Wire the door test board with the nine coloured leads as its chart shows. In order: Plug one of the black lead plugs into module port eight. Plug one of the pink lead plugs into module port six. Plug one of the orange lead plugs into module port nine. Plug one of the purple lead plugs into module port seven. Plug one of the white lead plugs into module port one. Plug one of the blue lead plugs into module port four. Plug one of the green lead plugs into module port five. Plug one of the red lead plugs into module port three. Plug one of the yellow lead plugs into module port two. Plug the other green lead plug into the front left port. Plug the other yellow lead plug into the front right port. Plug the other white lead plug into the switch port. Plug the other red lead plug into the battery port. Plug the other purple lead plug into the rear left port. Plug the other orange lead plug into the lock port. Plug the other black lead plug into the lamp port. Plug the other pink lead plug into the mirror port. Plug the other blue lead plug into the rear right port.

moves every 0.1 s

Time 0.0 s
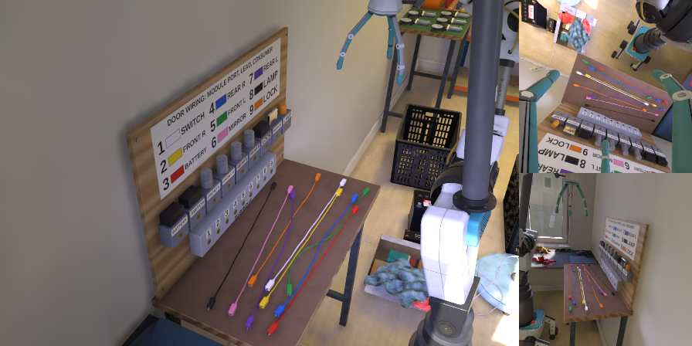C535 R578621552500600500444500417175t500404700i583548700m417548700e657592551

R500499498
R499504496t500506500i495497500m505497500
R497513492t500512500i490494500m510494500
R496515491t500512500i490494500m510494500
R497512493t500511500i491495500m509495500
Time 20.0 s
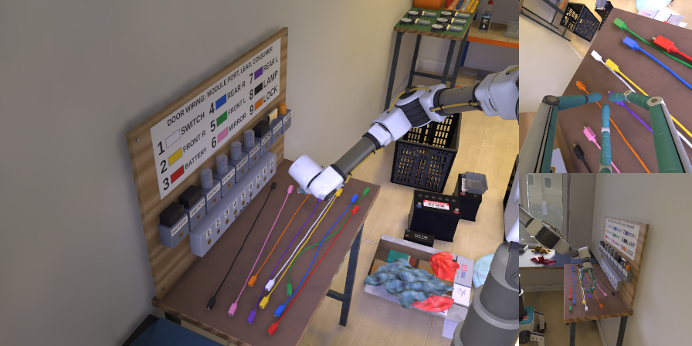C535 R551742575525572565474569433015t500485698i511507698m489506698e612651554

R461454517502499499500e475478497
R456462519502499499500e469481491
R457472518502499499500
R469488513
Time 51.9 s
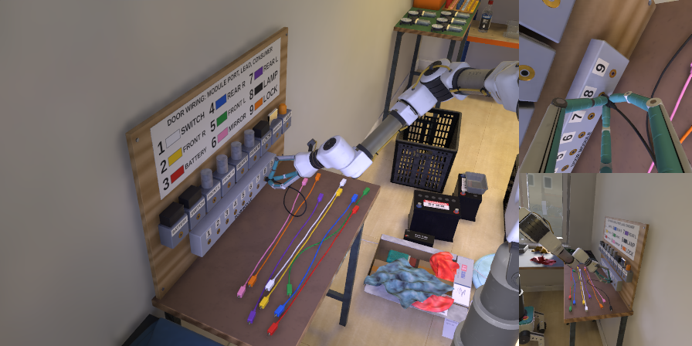C535 R511731578435564542553577465006t500498697i510508699m490508699e632638568

hold
hold
hold
hold
R496498502
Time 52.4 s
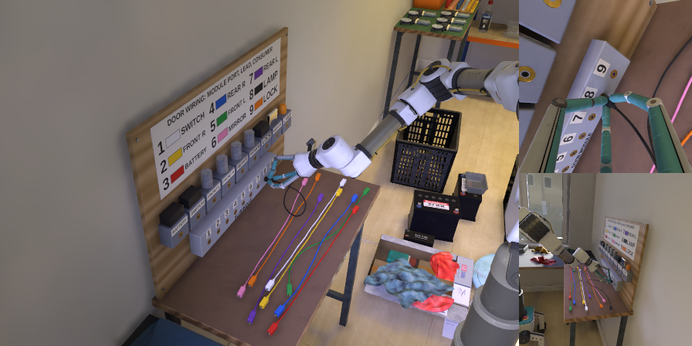C535 R510731578435564542553577465006t500498697i510508699m490508699e631638568

hold
R495498502
hold
hold
hold
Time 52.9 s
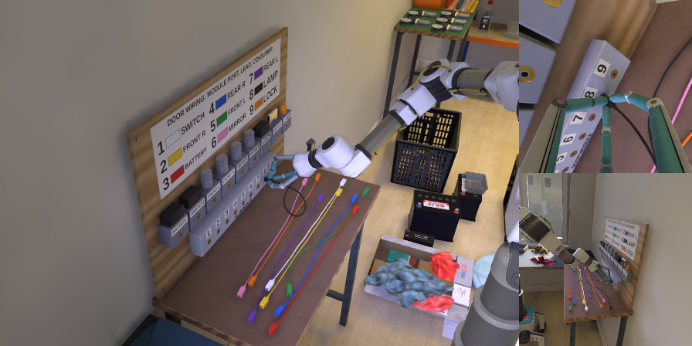C535 R510731578435564542553577465006t500498697i510509699m490508699e631638568

R498497501t500502500i484494494m517495494
R501496499t500499500i500500501m500500501
R506489495500499501500i501500500m499500500
R512481488500498500500t500498500i501500500m499500500
R521473474500493499500t500497500i501500499m499500499
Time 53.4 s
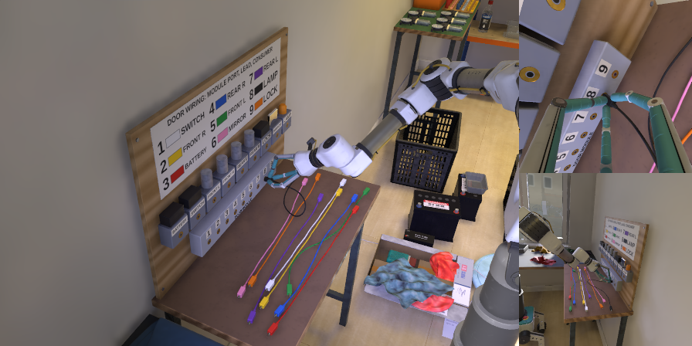C535 R511730578435563542553577465010t500497697i513510700m488509700e633637569

R527470458500487499500t500497500i501501499m498501499
R526475448500481499500t500490501i504502500m496502500
R518481443500477499500t500489502i503500500m498500500
R506489445500475498500t500491502i501498500
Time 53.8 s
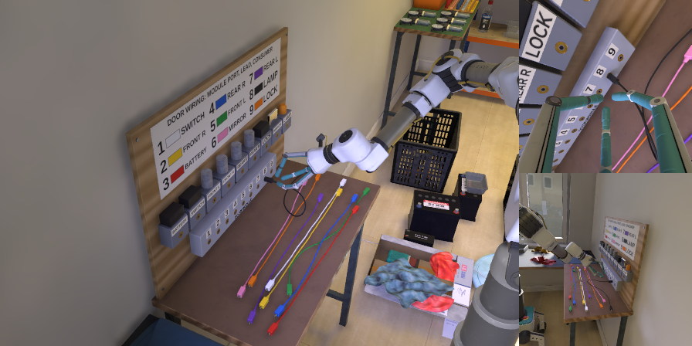C535 R517722566431564533558577473019t500489698i515511699m485510699e641632572

R494495448499474498500t500496501m500499500e500492502
R486499451499474498500e491494500
R482501452499474498500t500499500e485495499
R480502453500474499500e482497498
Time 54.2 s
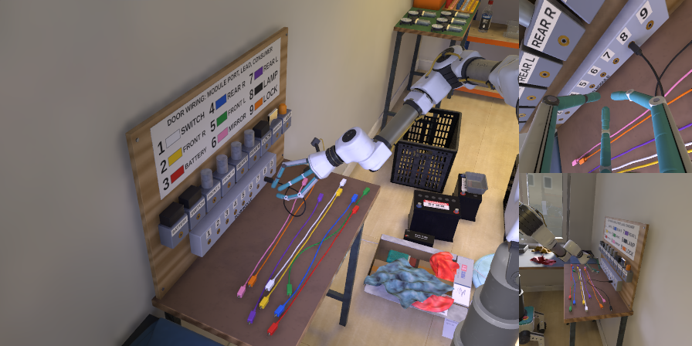C535 R514721546426566510565575491022t500483699i515509699m485509699e640630573

R480502454500474499500
R479502454500474499500
R479502455500474498500
R478502454500474498500
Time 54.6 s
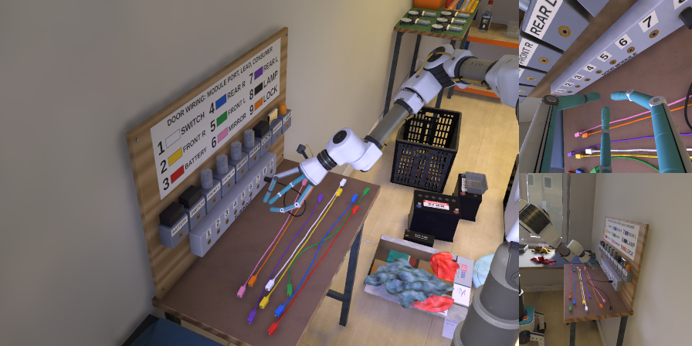C535 R508723531426567490566574510023t500483699i515509699m485509699e632629572

R478502454500474498500
R478502454500475498500
R478502454501475499500
R477501454501474499500
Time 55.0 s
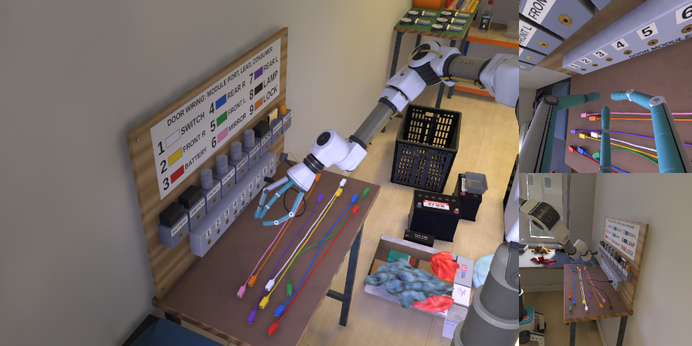C535 R501724516433568470563573528023t500483699i515509699m485509699e619625568

R477502454501474499500
R477501454501474499500
R477502453501474499500
R477502453502474499500
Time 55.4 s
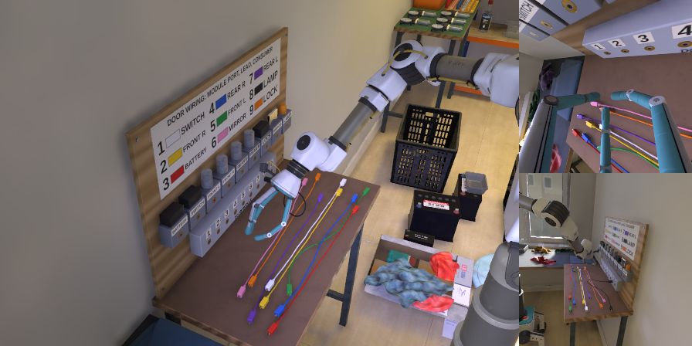C535 R495725501444569454553572545023t500483699i515509699m485509699e604622561

R477502452502475498500
R476503452502475498500
R476504453501475499500
R478510457501475499500e459525450
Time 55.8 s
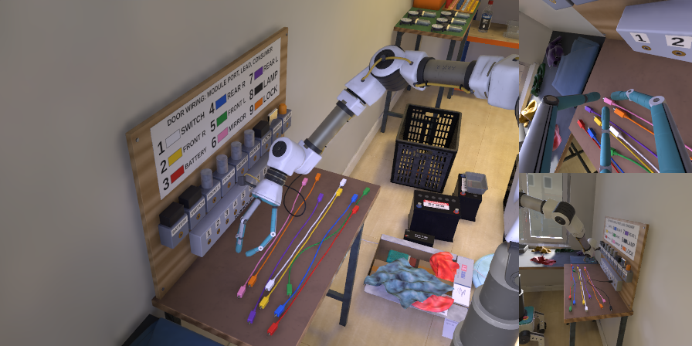C535 R489726487458571443542571557023t500483699i515509699m485509699e588622549

R481516462501477499500e467537449
R488522473501482499500e479542455
R494524485501489500500e490540467
R499518494501494500500e496529479
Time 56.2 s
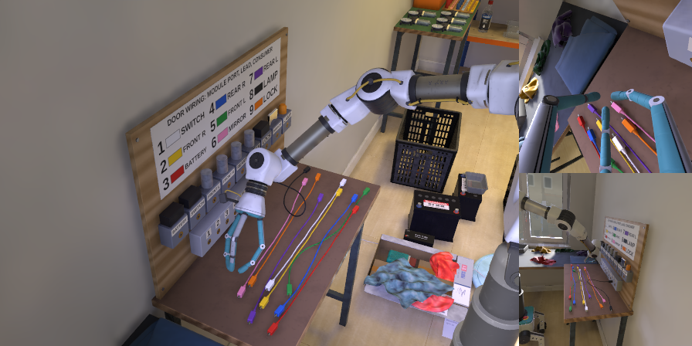C535 R484732476473572435528570566023t500483699i515509699m485509699e579633535

hold
hold
R501500499500500500500
hold
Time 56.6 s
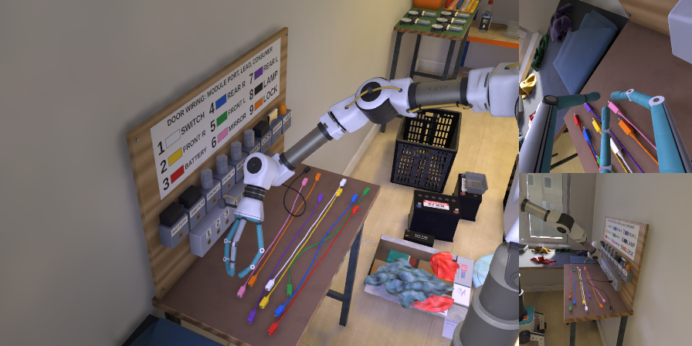C535 R484735475476572435525569567023t500483699i515509699m485509699e579637533

hold
R505506498
R509514496500501500500
R513522494
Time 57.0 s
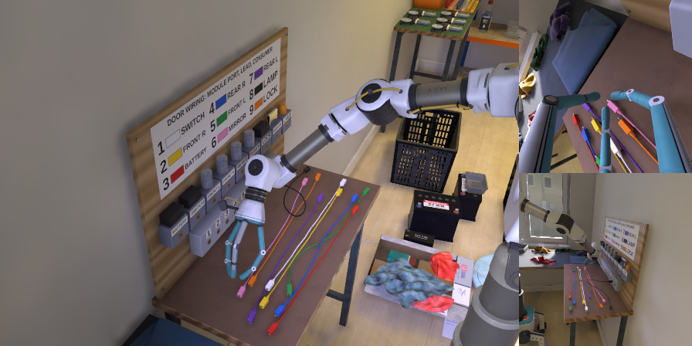C535 R485738475475572435526570567023t500483699i515509699m485509699e580638533

R514526494
R511525494
R508523495
R506518496
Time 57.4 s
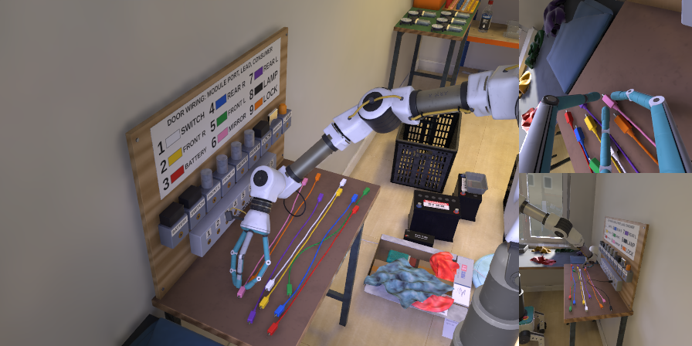C535 R488746473475572435526570567023t500483699i515509699m485509699e582643532

R504514498t500502500i499499500m502498500
R503509499t500504500i497498500m504497500
R502505498m504497500
R501503498t500504500i497498500m504498500
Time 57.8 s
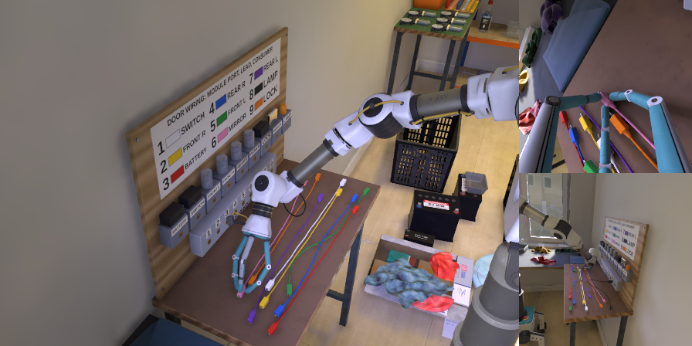C535 R489749473475572435526570567016t500486699i513507699m488507700e582646530

R501502498t500504500i496498500m505498500
Rt500504501i501501501m500501500
Rt500499500i499501500m502500499
Rt500507497i490496497m511495496
Rt500514494i480491492m521489491
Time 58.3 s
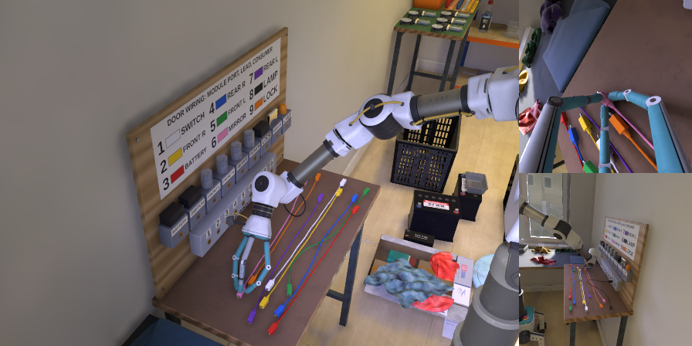C535 R489750473475572435526570567010t500490699i512505699m489504699e582647529

Rt500520492i474487489m527486488
hold
Rt500517494i475488489m526488488
R501501499t500515494i474488488m527488488
R501499499501501500500i474489488
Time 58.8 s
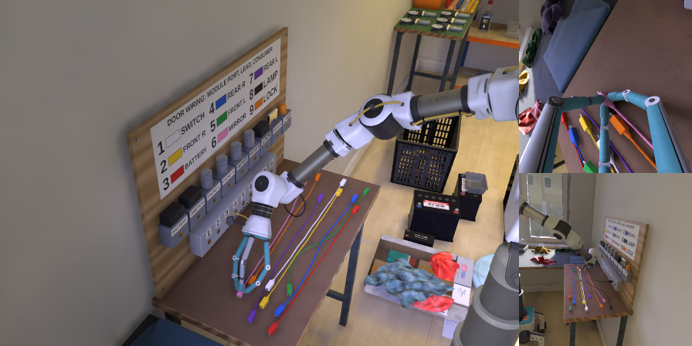C535 R489749473475571435526570566007t500492697i511504699m490503699e582647529

R502488500501502500500
R502473502501505500500
R504454507500510500500e510459541
R508441511499515501500t500512496i473489487m528489487e519448552
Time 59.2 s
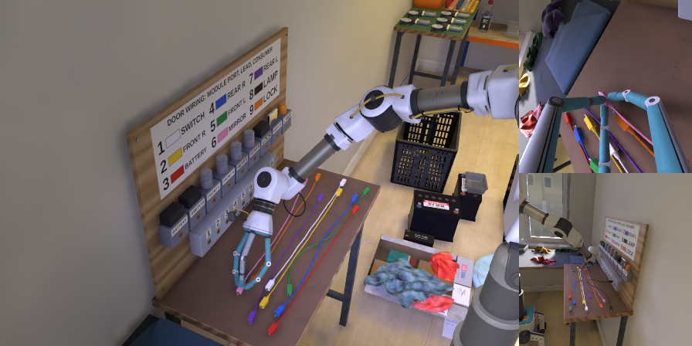C535 R489744474472572436529570566006t500494696i511504699m490504699e583641536

R513441518499520501500e527448555
R517449522498524501500
R520462527498526501500
R521475530498526501500
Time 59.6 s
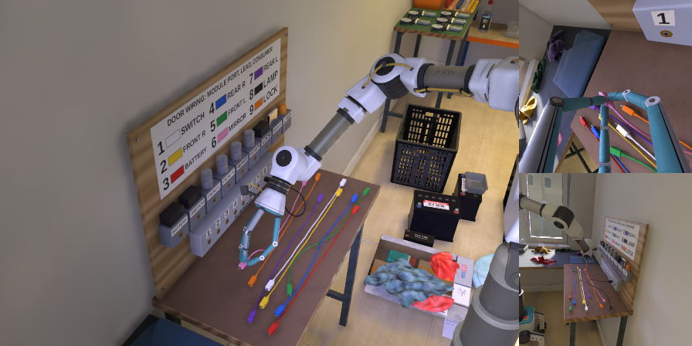C535 R492728481457571444543571556006t500495696i511504699m490504699e592626552

R522483532498526501500t500511496i472490487m529489486
R522488533498526502500
R522489533499526502500
R522491533499527502500i471490487m529490487
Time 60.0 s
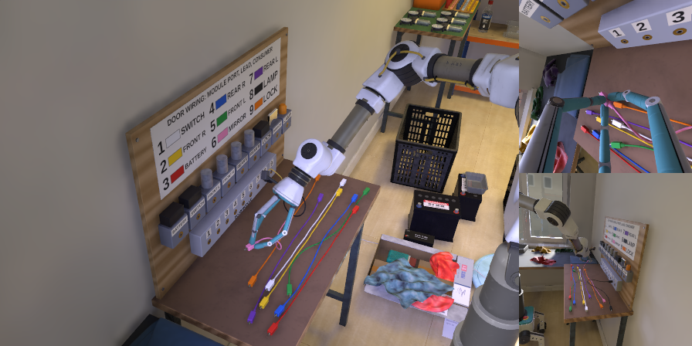C535 R497723491443569455554572543006t500495696i511505699m490504699e604622562

R522490533499527502500
R521491533499527502500
R521491533499527502500t500510497i472491487m529491487
R521491532500526502500e530506512
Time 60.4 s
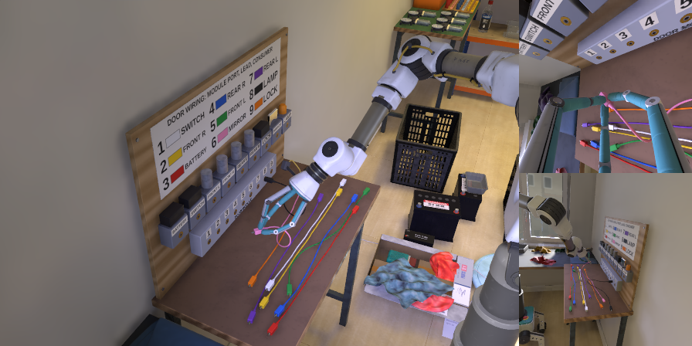C535 R503720505430567475563574523006t500495696i511505699m490504699e613620567

R521491532500527501500e531510511
R520491533500527501500
R518494535500527502500t500509497i471491487m530492487
R517499537500527502500
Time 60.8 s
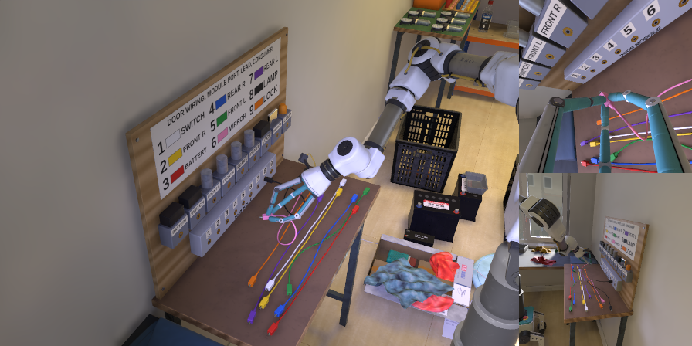C535 R509718517425566495566575504006t500495697i511506699m490505699e622623570

R514506541501527502500
R510512545501527502500
R505520550501527502500
R499527554501526502500t500508498
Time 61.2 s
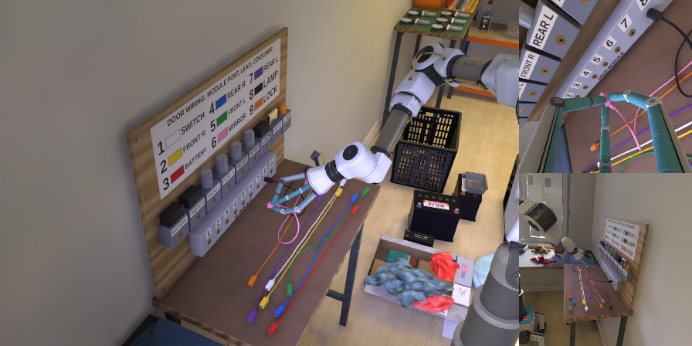C535 R513721532426565517563576485006t500495697i511506699m490505699e625628570

R489529554501523502500
R480528551501519502500
R475520539501513501500e481512489
R475513527t500507497i470492486m531492486e482506491
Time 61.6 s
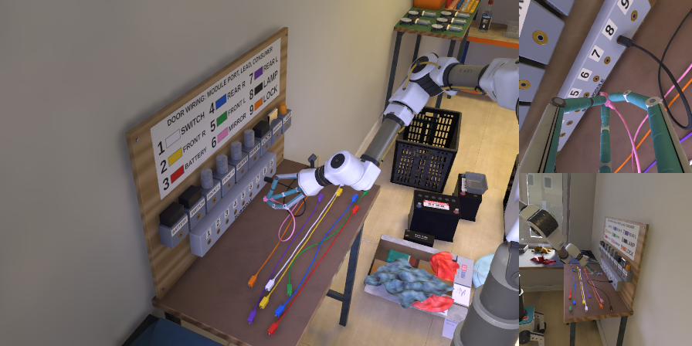C535 R509729548430563532557577473006t500495697i511506699m490505699e621634567

R482504514
R490501506
Rt500506498
hold
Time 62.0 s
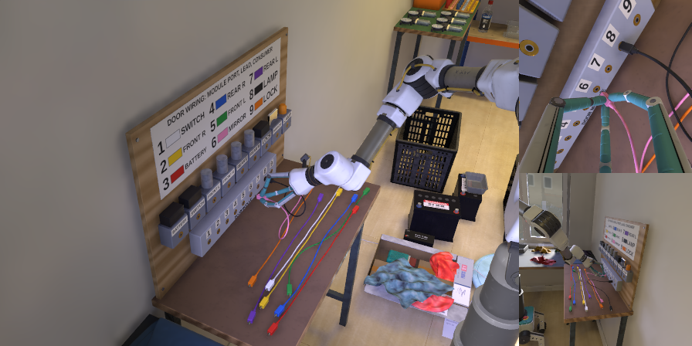C535 R504732553431563536556577471006t500495697i511506699m490505699e618634565

hold
R499499499501499501500m531492486
R499500500501498502500t500505499
hold
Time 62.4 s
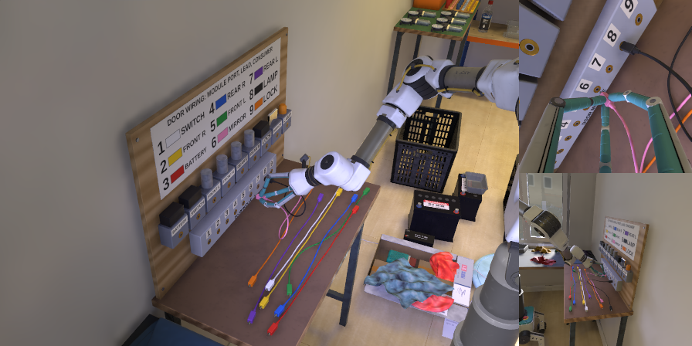C535 R503732553431563536556578472006t500495697i511506699m490505699e618635565

R499499500i469492486
R496498501
R493498503t500505498
R492498504m532493485
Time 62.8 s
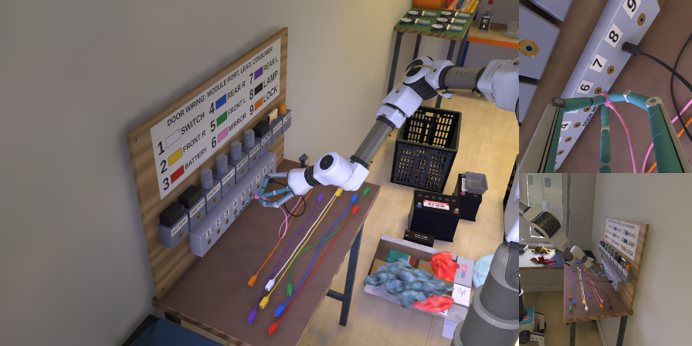C535 R502732554430562535555579473006t500495697i511506699m490505699e618635565

R492498503
R493498502t500504499
R494498502
hold
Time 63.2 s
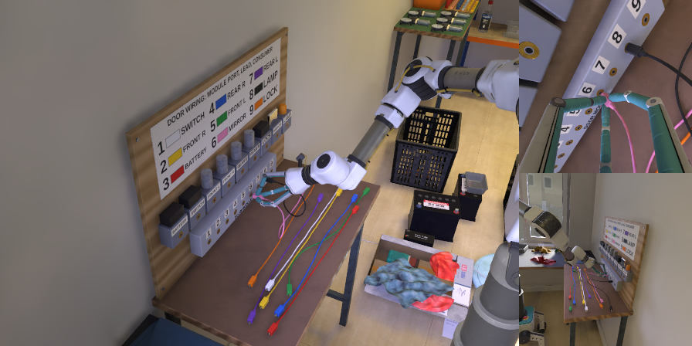C535 R500732555430562535556579473006t500496697i511507699m490506699e617635564

hold
hold
R495498502
R494498503
R493498504
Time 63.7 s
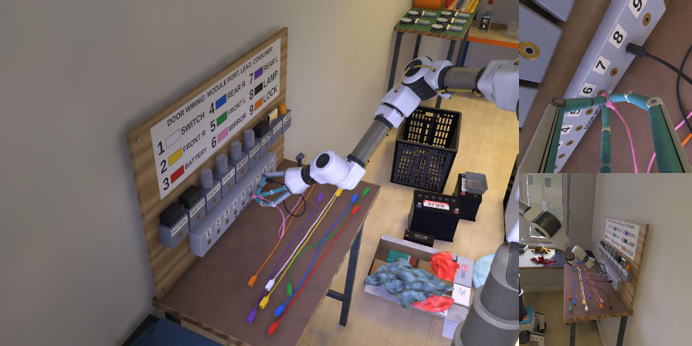C535 R500732555430562535556578472006t500496697i511508699m490507699e616635564

R492498504
R493498504
R493497504
hold
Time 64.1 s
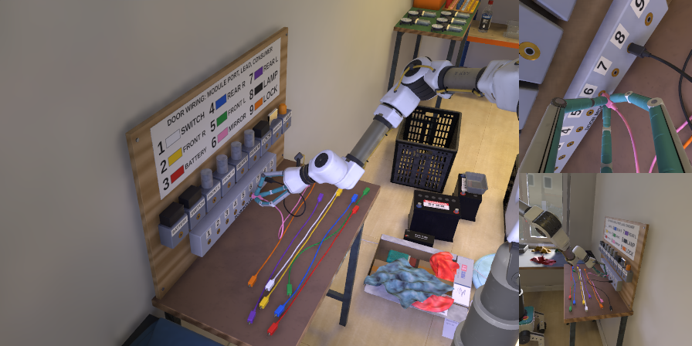C535 R499732555430562535556578472007t500498696i511509699m490509699e616635564

R494498504
R494498504
hold
hold
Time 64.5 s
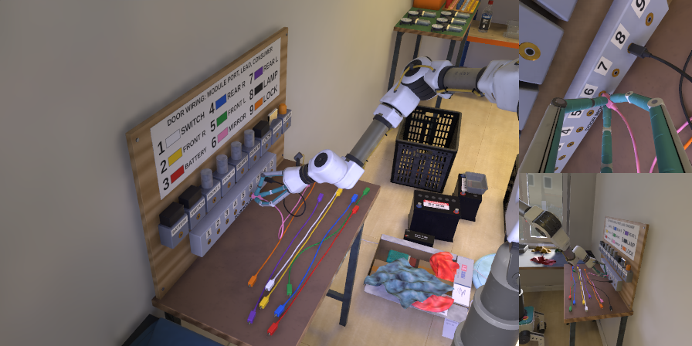C535 R499732556430562534556578472007t500498696i511510699m490509699e615635564

R497498502i484494494m517494494
R501497500i500500501m500500501
R507492497t500499500i501500500m499500500
R513488494500501500500i500499500m500499500
R519487491500502499500t500498500i500500499m501500499
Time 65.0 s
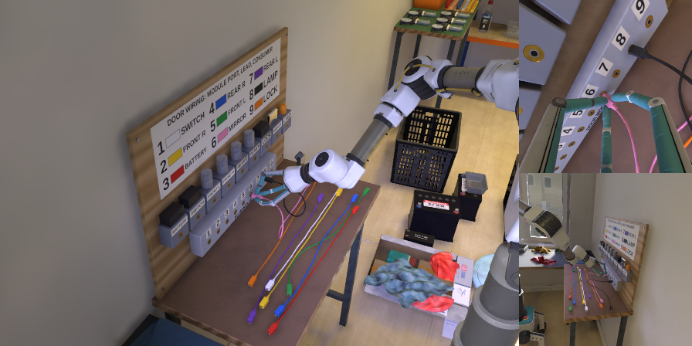C535 R499731556430562535556578473010t500498696i513511699m488510700e617634565

R521489489499502498500t500498500m500501499
R516493491t500497500i502502499m498502499
R509496494t500491501i502500500m498500500
Rt500490503i501498501m498498501
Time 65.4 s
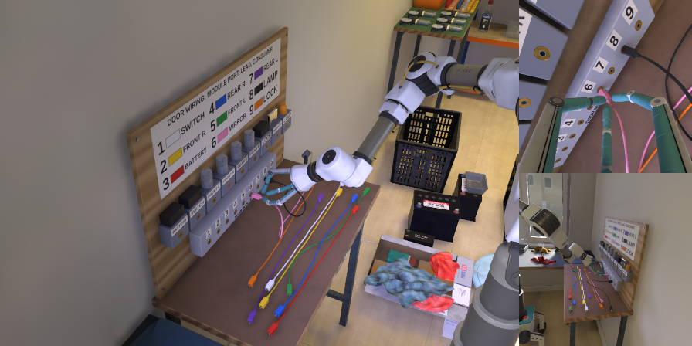C535 R505728553431563536556577471015t500493697i514512698m487511699e619633566

Rt500492503
Rt500496502i499498501
hold
Rt500503500i498498500m503498500
R500498496t500505500i496496500m505497500
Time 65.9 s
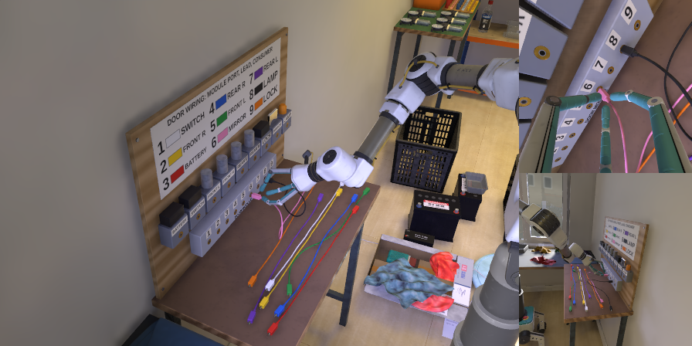C535 R505728553432564536556577471016t500487700i513508700m488508700e619633566

R499498494500500499500t500505500i496497500m505497500
R498499495t500505500i495497500m505497500
R497501497t500505500i495497500m505497500
R497503499t500505500i495497500m505497500
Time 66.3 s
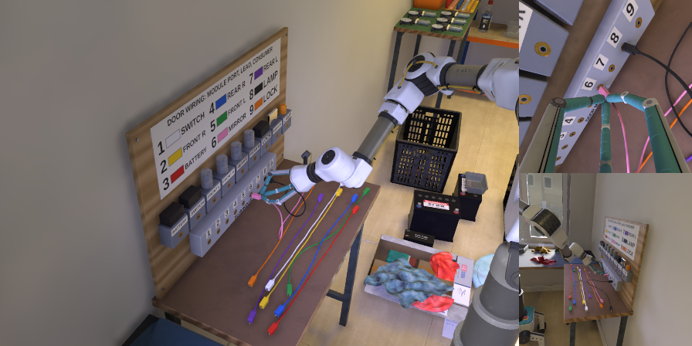C535 R505728552432564536557577471003t500493700i508504700m493504700e618633566

R498505500t500505500i495497500m505497500
R498505501t500505498i494496497m507496497
R498505501t500509497i489494495m512493495
R498503501t500506498i493496497m508495497
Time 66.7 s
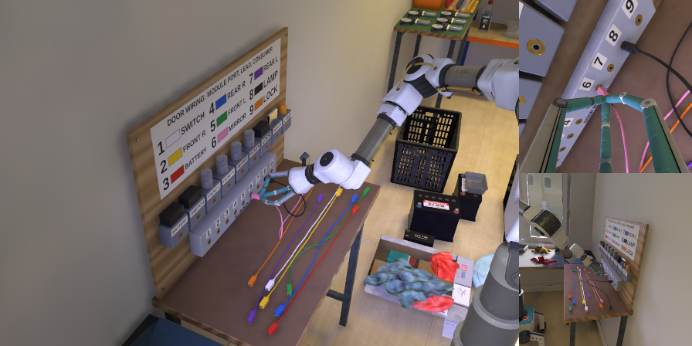C535 R504730552432564536557577471000t500495700i505503700m496503700e618634565

R497502501m507495497
R497500501t500519492i476486489m524485488e497499499
R496499502t500533483i460477475m540476474e496498499
R495498503t500540477i452472465m548471464
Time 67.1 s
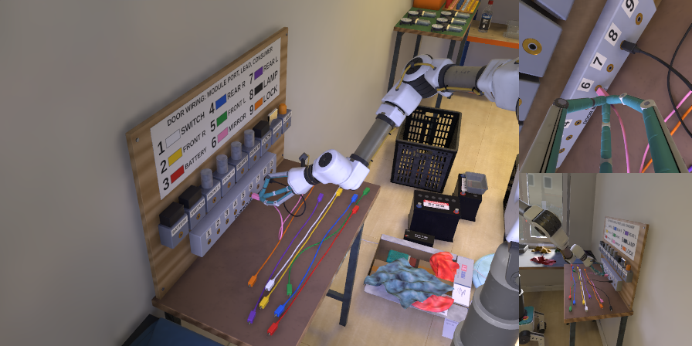C535 R503731553432564535557577470000t500497699i504504699m497504700e617634565

R494497504t500538478
R493497505t500536480
R492496507i453470466
R491495508
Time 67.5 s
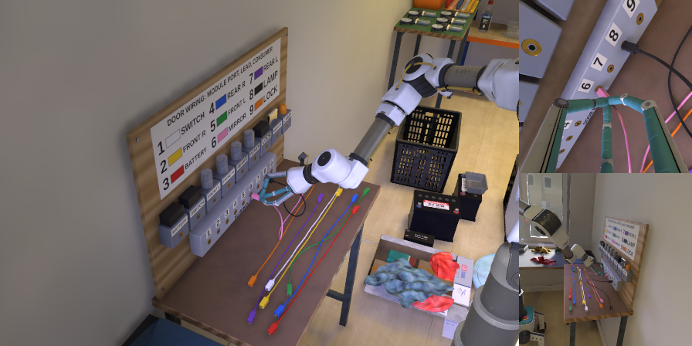C535 R503731553432565535558576470000t500501696i503506699m497506700e616633565

R489495509
R489495509
R488495509t500533482
hold
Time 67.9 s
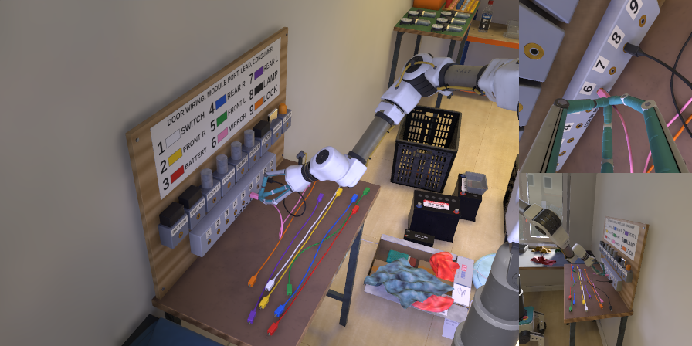C535 R502731554433565535558576470000t500502696i503506699m497507700e616633565

hold
hold
R496497504t500528485i458471470m543470469
R500496501t500510495i477482486m523481485
R507488496500499501500t500488502i502497498m497496497
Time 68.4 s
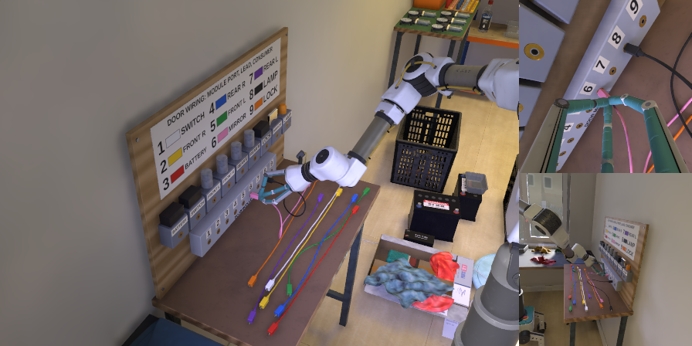C535 R502731554433565535558576470000t500501696i504507699m497507700e616633565

R514479489500497500500t500481503i512502500m488502499
R525471476500490499500t500485503m488504501
R533471464500483499500m491505502
R530475458500478499500
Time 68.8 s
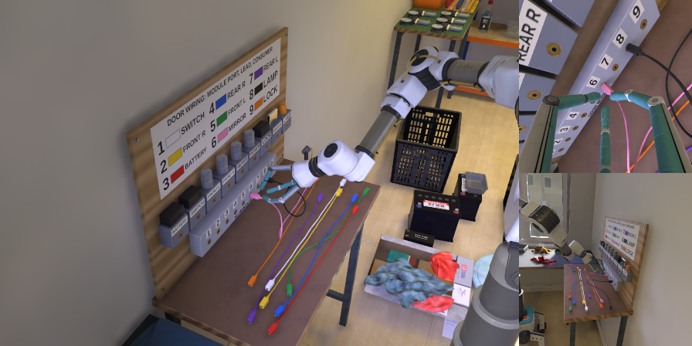C535 R507724549430566529561575475021t500483700i515508699m485509700e622628569

R523483457500475499500
R509490459500474499500
R499496461500473498500e505489504
R491500463500473498500e496490501
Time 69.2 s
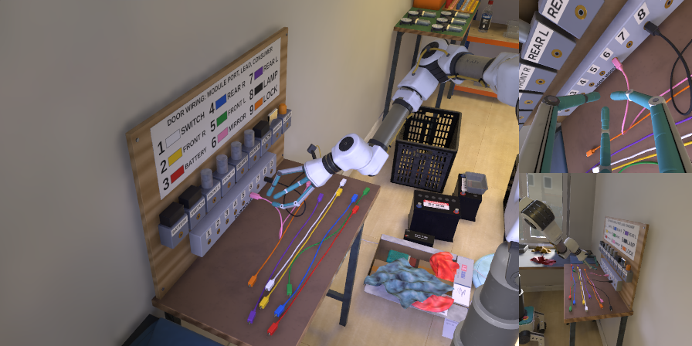C535 R511720535426567510566575492022t500483700i515508699m484509700e628625572

R487501464500473498500e489493498
R485502464499473498500e486493497
R484502465499473499500
R483502465500473499500
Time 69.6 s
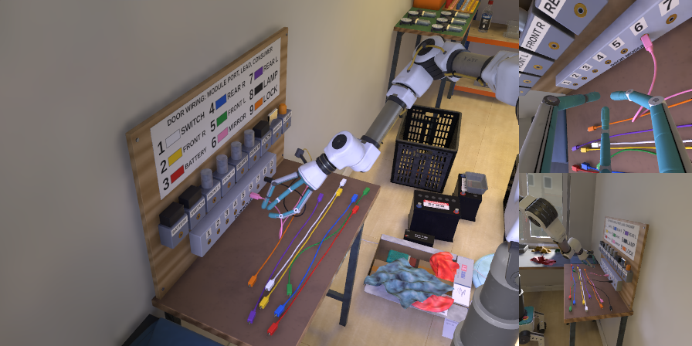C535 R507721523427568489567573511022t500483700i515508699m484509700e624622571

R483503465500473499500
R483502465500474499500
R483502465500474498500
R483502464501474498500
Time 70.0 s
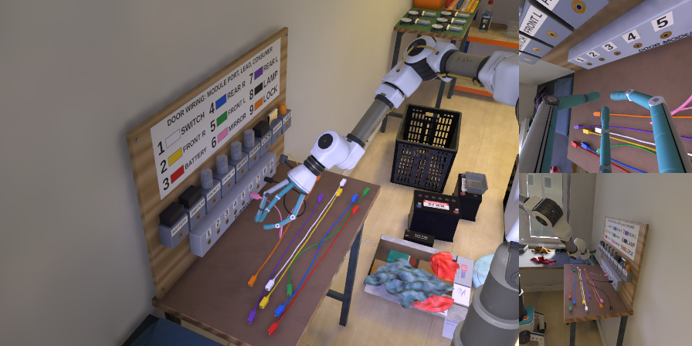C535 R502723511434569469562573530022t500483700i515509699m484509700e616621568

R482502465501473499500
R482502464501473499500
R482503464501473499500
R482503464501474499500
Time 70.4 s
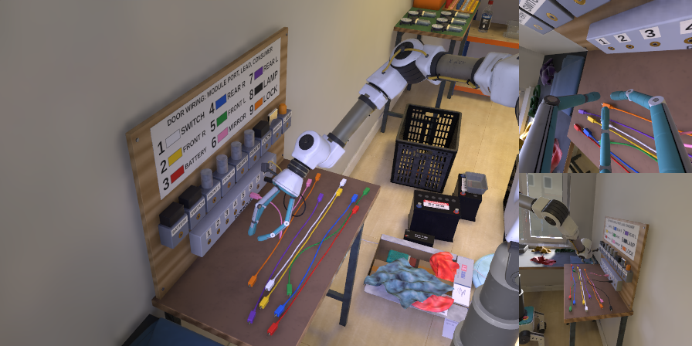C535 R498724501445570454553572545022t500483700i515509699m484509700e605622562

R481504464501474499500
R482508466501475499500
R484513470501476499500
R489519479501481499500e469520466
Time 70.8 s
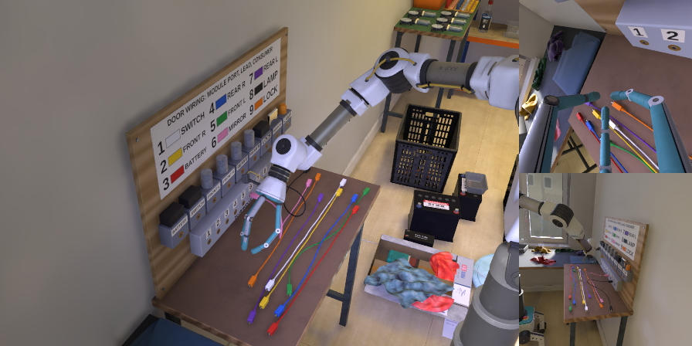C535 R492727488462571441538570560022t500483700i515509699m484509700e592625552

R494521487501486499500
R498516494
hold
hold
